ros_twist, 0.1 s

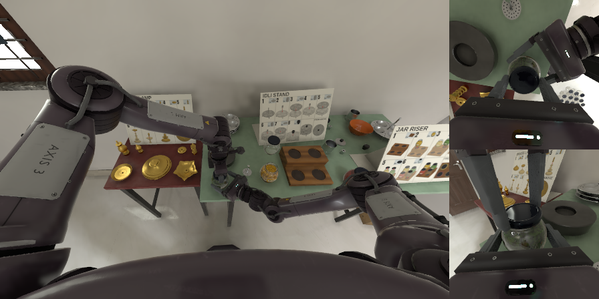R 468 0 832, 64 72 -27, 74 -67 0, 88. L 468 0 886, 0 0 -100, -99 -10 0, 65. Base. Head -3 52. Camera 131 -5 1487, 62 -3 -78, -5 -100 0

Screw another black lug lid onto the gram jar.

right_twist: {linear: {x: 0.000, y: 0.000, z: 0.000}, angular: {x: 0.00, y: 0.00, z: 0.00}}
right_gripper: {position: 0.078}
left_twist: {linear: {x: 0.000, y: 0.000, z: 0.000}, angular: {x: 0.00, y: 0.00, z: -0.61}}
left_gripper: {position: 0.055}
cmd_vel: {linear: {x: 0.000, y: 0.000}, angular: {z: 0.00}}
head: {pan: 0.00, tilt: 0.00}
